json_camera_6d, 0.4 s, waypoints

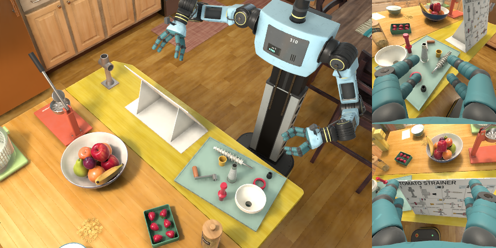R -78 -307 1482, -39 91 11, -75 -39 54, 112, tips 19 -66 131, 19 66 131, -19 66 131, -19 -66 131. L 411 79 1405, -91 24 33, -1 -82 57, 45, tips 19 29 131, 19 -32 132, -19 -32 132, -19 32 132. Base. Camera 1360, 1 -63 -77
{"right": {"position": [-0.078, -0.307, 1.482], "rotation": [-0.539, -0.127, -0.832, -0.746, -0.386, 0.542], "gripper": 0.112, "thumb": [0.019, -0.066, 0.131], "index": [0.019, 0.066, 0.131], "middle": [-0.019, 0.066, 0.131], "ring": [-0.019, -0.066, 0.131]}, "left": {"position": [0.411, 0.079, 1.405], "rotation": [-0.408, -0.512, -0.756, -0.012, -0.825, 0.566], "gripper": 0.045, "thumb": [0.019, 0.029, 0.131], "index": [0.019, -0.032, 0.132], "middle": [-0.019, -0.032, 0.132], "ring": [-0.019, 0.032, 0.132]}, "base": [0.000, 0.000, 0.000]}

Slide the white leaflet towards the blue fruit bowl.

{"right": {"position": [-0.089, -0.236, 1.583], "rotation": [-0.564, -0.036, -0.825, -0.720, -0.468, 0.512], "gripper": 0.112, "thumb": [0.019, -0.066, 0.131], "index": [0.019, 0.066, 0.131], "middle": [-0.019, 0.066, 0.131], "ring": [-0.019, -0.066, 0.131]}, "left": {"position": [0.406, 0.158, 1.482], "rotation": [-0.622, -0.321, -0.714, -0.276, -0.763, 0.584], "gripper": 0.025, "thumb": [0.019, 0.024, 0.130], "index": [0.019, -0.023, 0.130], "middle": [-0.019, -0.023, 0.130], "ring": [-0.019, 0.023, 0.130]}, "base": [0.000, 0.000, 0.000]}
